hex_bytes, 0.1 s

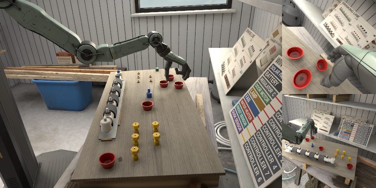R 169 468 1137, -1 100 0, 99 1 12, 76, tips 19 9 149, 31 104 150, 9 104 150, -13 49 80. Base. Camera 1264, -3 44 90, 100 7 0

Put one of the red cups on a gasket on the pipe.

83E853835800800800575800800800800800800800800800800800800800800800
